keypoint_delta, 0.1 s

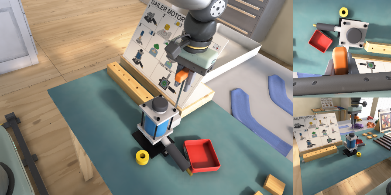R 134 371 429, 0 100 0, -77 0 63, 19. Camera 1474, 7 71 70, 100 -9 0

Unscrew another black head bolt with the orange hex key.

R499503500484500509519500491
